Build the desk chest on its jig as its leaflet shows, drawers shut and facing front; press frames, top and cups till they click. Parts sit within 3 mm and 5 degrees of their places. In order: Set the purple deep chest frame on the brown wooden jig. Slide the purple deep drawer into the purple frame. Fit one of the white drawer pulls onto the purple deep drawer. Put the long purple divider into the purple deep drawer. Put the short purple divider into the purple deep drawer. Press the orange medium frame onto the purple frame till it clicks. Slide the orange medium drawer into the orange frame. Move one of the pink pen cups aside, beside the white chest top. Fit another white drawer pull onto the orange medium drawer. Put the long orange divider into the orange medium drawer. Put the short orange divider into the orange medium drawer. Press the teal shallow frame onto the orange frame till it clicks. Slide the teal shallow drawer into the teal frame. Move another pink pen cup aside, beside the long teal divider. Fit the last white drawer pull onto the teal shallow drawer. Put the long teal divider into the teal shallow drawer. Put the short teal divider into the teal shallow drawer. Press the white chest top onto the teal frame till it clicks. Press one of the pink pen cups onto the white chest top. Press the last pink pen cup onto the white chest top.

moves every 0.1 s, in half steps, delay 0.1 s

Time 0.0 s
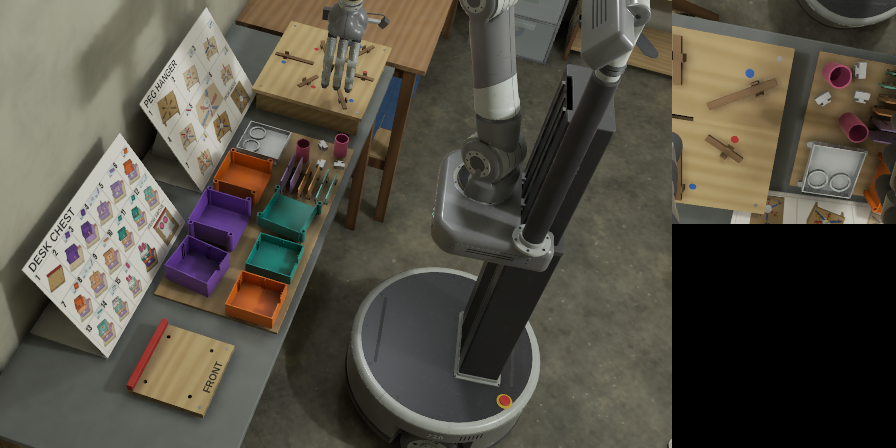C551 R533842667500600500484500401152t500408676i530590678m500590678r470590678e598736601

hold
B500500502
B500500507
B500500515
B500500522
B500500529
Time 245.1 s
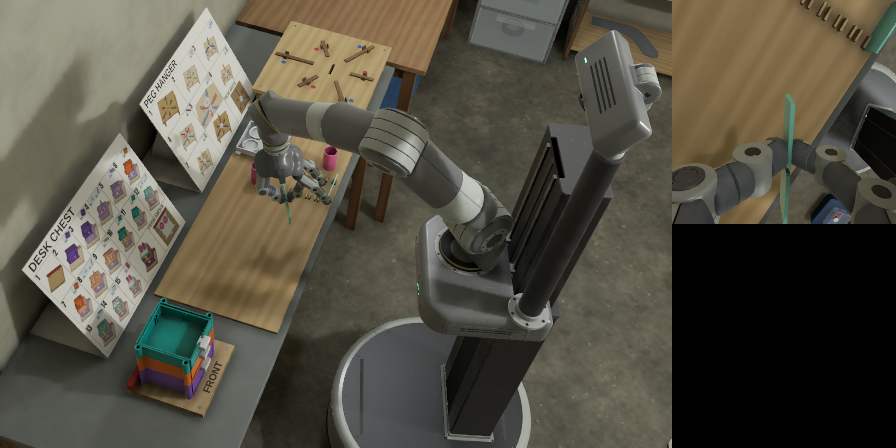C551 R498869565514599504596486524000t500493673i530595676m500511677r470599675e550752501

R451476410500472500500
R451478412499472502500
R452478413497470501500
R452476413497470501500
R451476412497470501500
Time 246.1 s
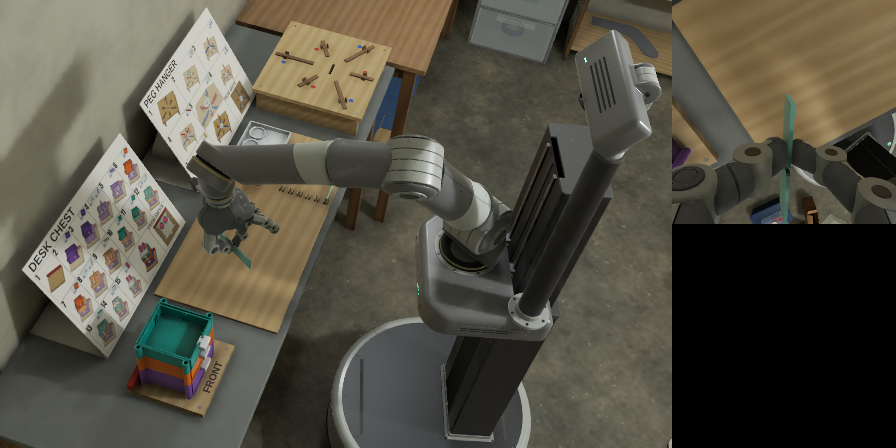C551 R470856516509599510568487572000t500493673i530595676m500511677r470599675e555755487

R452476415497472501500t500526484m500452466r500499500
R452476413497472501500
R452478413497470501500
R451480412497470501500r500497501
R452484415497472501500
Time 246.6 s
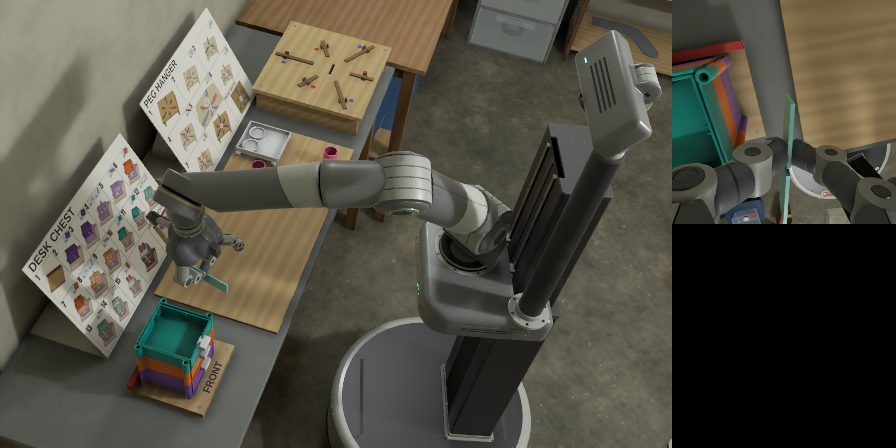C551 R457849491506599511544488589000t500493673i530595676m500511677r470597675e549762483

R458492426497476501500
R466502439497480501500
R479518462499488502500
R491530486499496502500
R499534497
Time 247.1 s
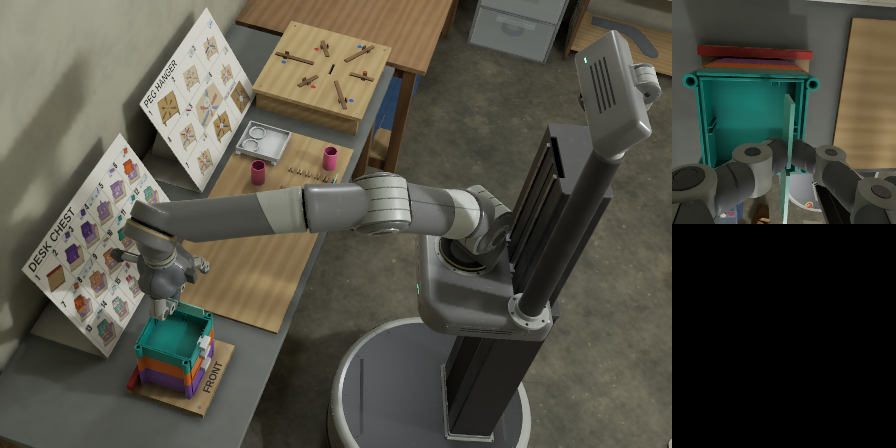C551 R448850474504599511527488595000t500493673i530595676m500511677r470595676e542770480

R499532502
R500520500
R500506500
hold
hold
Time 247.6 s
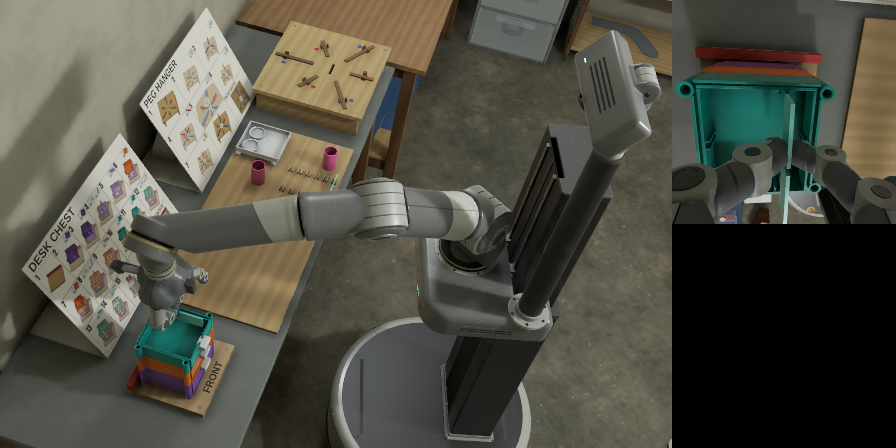C551 R448856474503599510527489596000t500493673i530595676m500511677r470595676e542771479

hold
R501504498503498499500
R501510498
R501512496504500500500
R501510498m500452465
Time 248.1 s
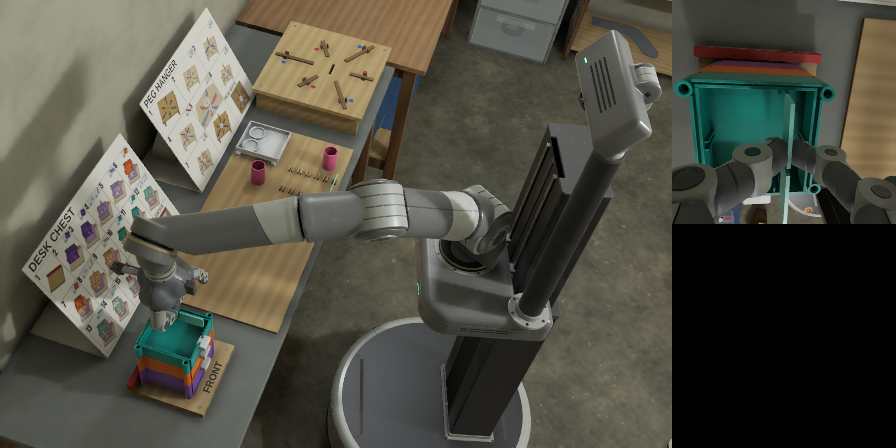C551 R448857474504599512527487596000t500493673i530595676m500511677r470595676e542772478

R501510498
R500510500
R500510500
R500510500
R500512500
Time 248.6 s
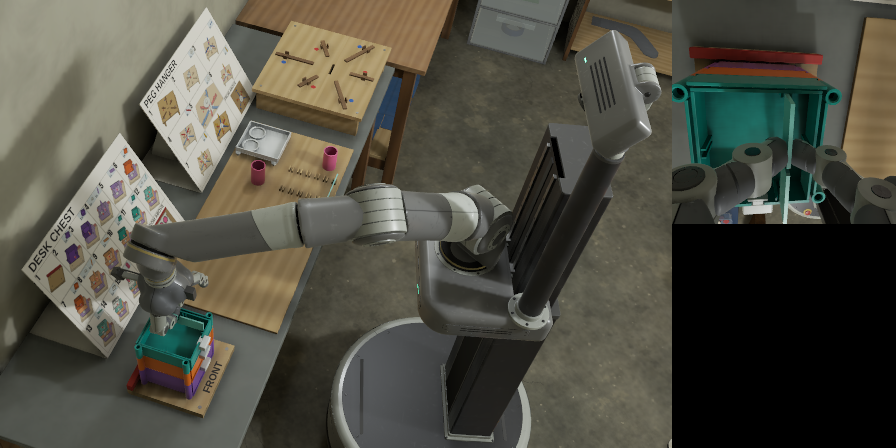C551 R448860474504599513527486595000t500493673i530595676m500511677r470595676e541774477

R500512500
R502510501
R502510501
R500510500
R499510502
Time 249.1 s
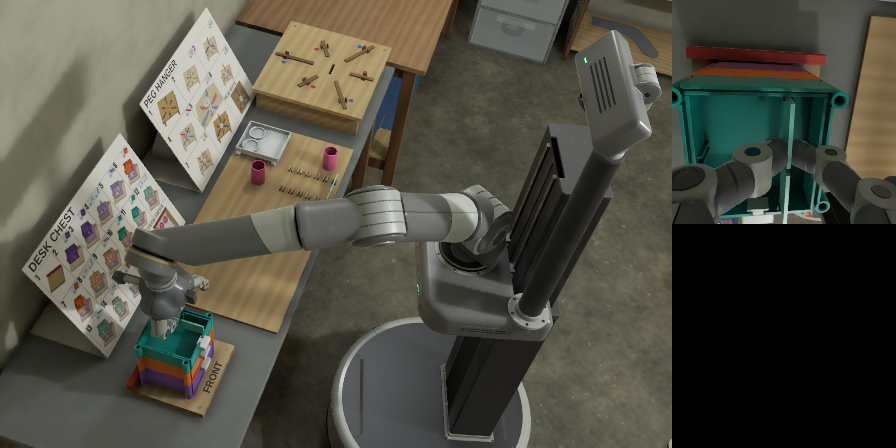C551 R448863474504599513527486595000t500493673i530595676m500511677r470595676e541774477

R499510502
R500508500
hold
hold
hold
